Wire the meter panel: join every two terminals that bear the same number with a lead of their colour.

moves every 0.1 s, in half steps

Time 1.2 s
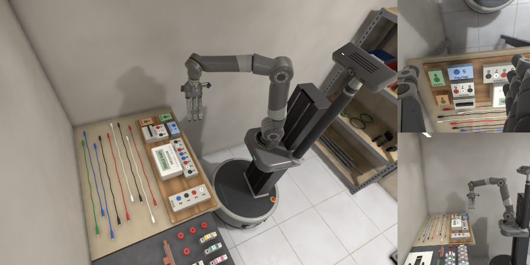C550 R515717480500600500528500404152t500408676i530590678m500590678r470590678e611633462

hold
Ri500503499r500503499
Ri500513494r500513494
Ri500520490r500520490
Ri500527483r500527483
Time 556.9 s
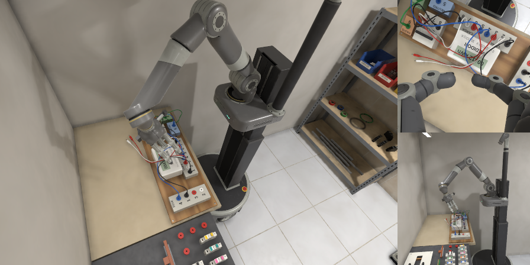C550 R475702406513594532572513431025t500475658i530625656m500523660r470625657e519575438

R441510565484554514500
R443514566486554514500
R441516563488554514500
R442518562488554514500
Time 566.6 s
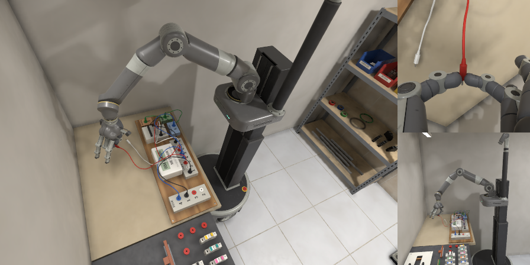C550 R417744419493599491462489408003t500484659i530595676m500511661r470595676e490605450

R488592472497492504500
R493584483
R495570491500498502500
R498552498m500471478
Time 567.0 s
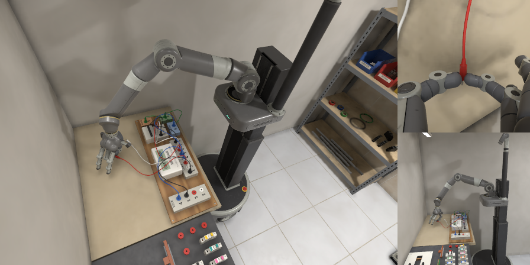C550 R416762415493599490465488407003t500484659i530595676m500511661r470595676e484620447

R500538500
R500518502
R500504500
R500498500
hold
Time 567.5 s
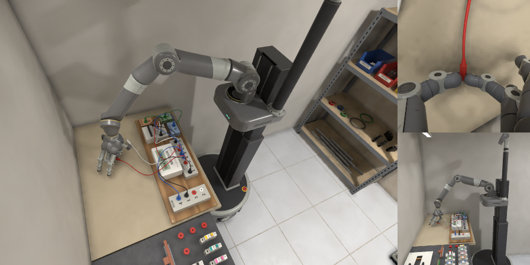C550 R416765415492599490465488407003t500484659i530595676m500511661r470595676e483624447

R500502500
R500512500
R500520500
R500514500
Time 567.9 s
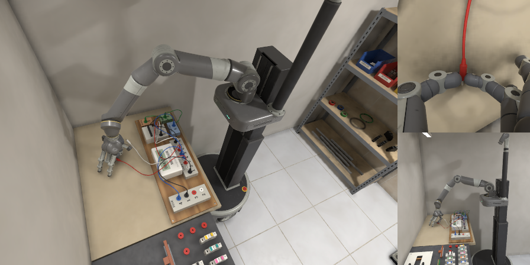C550 R416767415492599490465488407003t500484659i530595676m500511661r470595676e482626446

hold
hold
R500500500t500513492m500477485
Rt500505498m500492496
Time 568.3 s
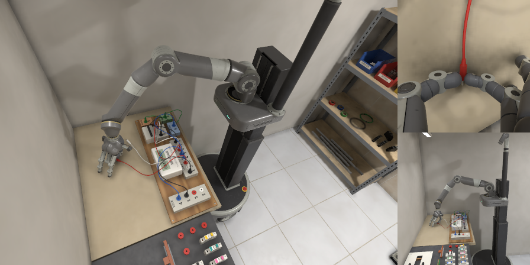C550 R416768415492599490465488407003t500484659i530595676m500511661r470595676e482626446

Rt500499500m500501500
Rt500498500m500502500
Rt500496500m500504500
Rt500494500i500504498m500507500r500504498
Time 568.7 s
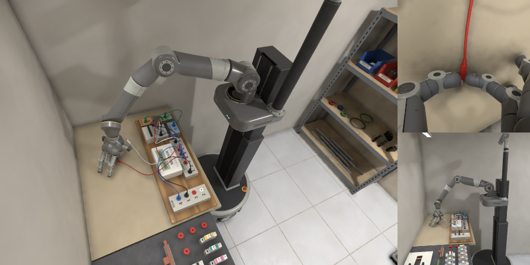C550 R416769415492599490465488407007t500483659i530595676m500513661r470595676e482626446

Rt500491499i500516491m500511499r500516491
Rt500494499i500520489m500508499r500520488
Ri500516490r500516490
Ri500512492r500514490
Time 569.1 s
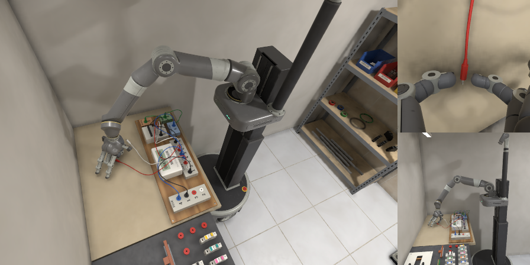C550 R416769415492599490465488407023t500476658i530612667m500522660r470611667e482626446

Ri500510492r500510492
Rr500507494
Ri500504496
hold
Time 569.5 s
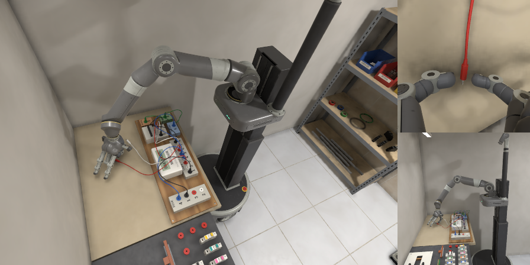C550 R416769415492599490465488407025t500475658i530623658m500523660r470623658e482626446

hold
hold
R500498500i500501500
R500488500
R502478500
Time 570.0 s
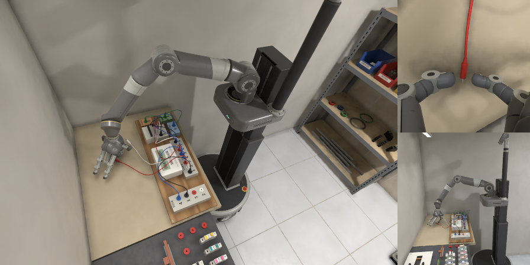C550 R416768415492599490465488407025t500475658i530626656m500523660r470624657e482625447

R506474499
R515474496
R517474493
R517478493e512474490
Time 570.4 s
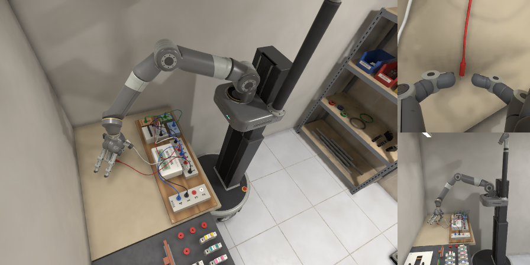C550 R419761414492599490465488407025t500475658i530625657m500523660r470624657e484619446

R509486495
hold
R500500502
hold
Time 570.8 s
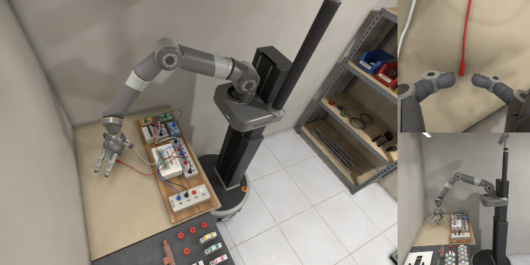C550 R420760414492599490465488407025t500475658i530625657m500523660r470624657e485617445

R500500500500500502500
R500502498503498517500
R502504498507494532500
R505504497508494538500
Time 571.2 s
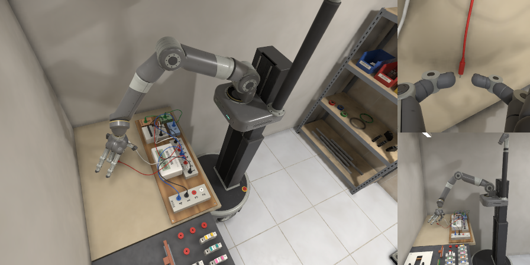C550 R420761414477597493470486406025t500475658i530625657m500523660r470624657e488614441

R503504496510494538500
R502506498510494538500
R500504498508494538500
R500500500506496525500
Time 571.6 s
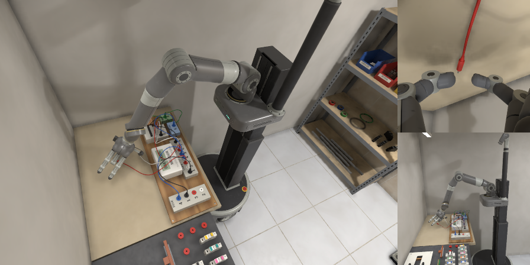C550 R420762413453588496478484404025t500475658i530625657m500523660r470624657e497613420

R500498500
hold
hold
hold
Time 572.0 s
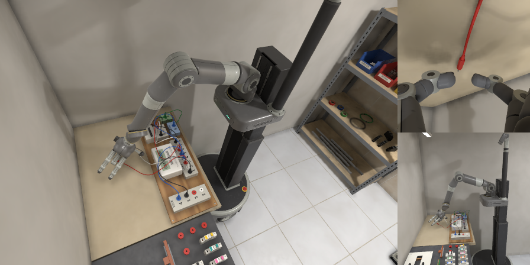C550 R419761413451587497478485404025t500475658i530625657m500523660r470624657e500614416

hold
R500512500500498500500
R498526500
R498530500
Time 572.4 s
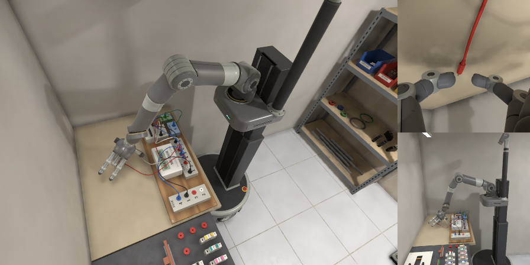C550 R419765413451587497479485403025t500475658i530625657m500523660r470624657e499616416

R500528498
R502520498
R502514500
R498508500
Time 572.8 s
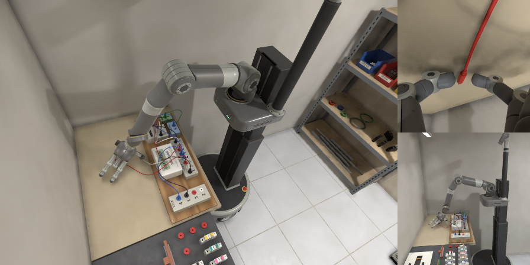C550 R419769413451587497479485403025t500475657i530625657m500523660r470624657e498620415

hold
R500502500
hold
Rt500503501m500495500
Rt500504501
Rt500504501m500495500
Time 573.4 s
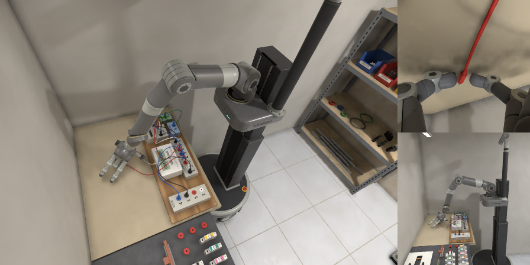C550 R419769413451587497479485403019t500477658i530625657m500519660r470624657e498621415

Rt500504500m500495499
Rm500495499
Rt500503500m500495500
Rt500503500m500495500
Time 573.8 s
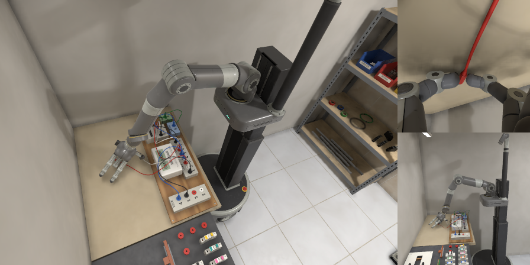C550 R419769413451587497479485403008t500481658i530625657m500513660r470624657e498621415

Rt500504500m500495500
Rt500504500m500495500
Rt500500499m500498499
Rt500502498i500497503m500495496r500496504
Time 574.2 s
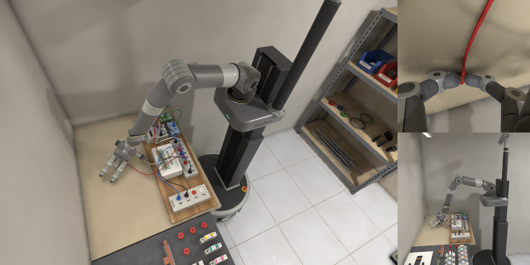C550 R419769413451587497479485403005t500483658i530625657m500511661r470624657e498621415

Ri500494505m500494496r500493506
Rt500505498i500491507m500492496r500493506
Ri500492506m500493497r500492506
Ri500492506r500492506
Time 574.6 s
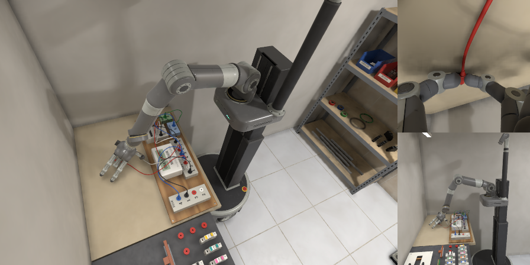C550 R419769413451587497479485403004t500483658i530615665m500511660r470615665e498621415

Rt500504498i500492505r500492506
Ri500492505r500492505
R500496500i500492505r500494504
R500490500i500492505m500492496r500495503
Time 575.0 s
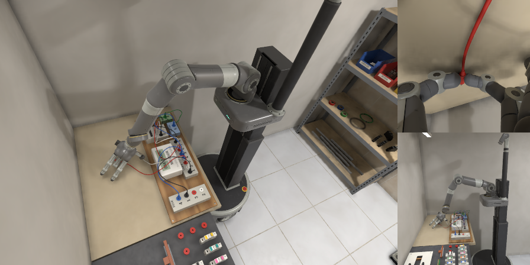C550 R419769413451587497479485403004t500483658i530607670m500511660r470607671e498620415

R498486500t500505497i500492505m500491495r500495503
R500482500t500505498i500493504m500492496
R500480500t500504498m500493496
R500480500r500498501
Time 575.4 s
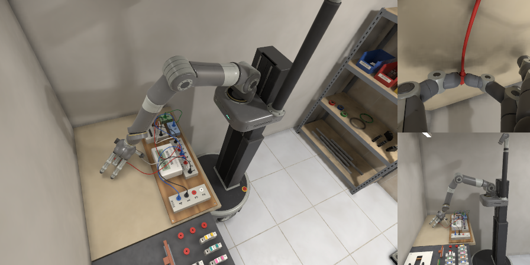C550 R419765413451587497479485403004t500483658i530598675m500511660r470602674e499617415

R500486500
Ri500499500
hold
hold
R500478500t500506496m500490494
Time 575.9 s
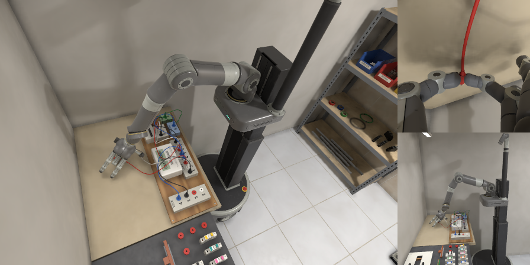C550 R419764413451587497479485403004t500483658i530597675m500511660r470601674e499616416

R502454500t500508495i500499500m500487492
R506432499t500509494m500485491r500499500
R511418496500496498500t500509495i500499501m500487492
R517410493512486490500m500485491r500498501
